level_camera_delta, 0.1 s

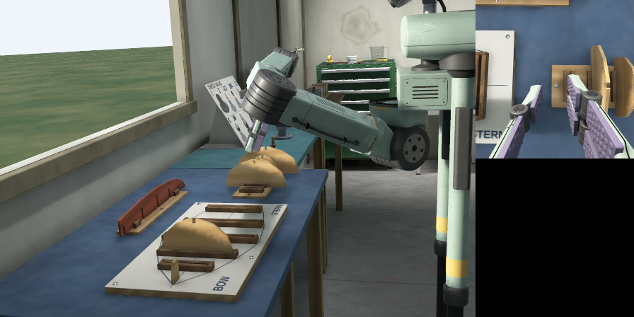R 22 319 1598, -39 92 9, 25 1 97, 30. Base. Camera 477, -1 22 98, 100 6 0

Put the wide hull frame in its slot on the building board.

R511511549501500500500 B500500500
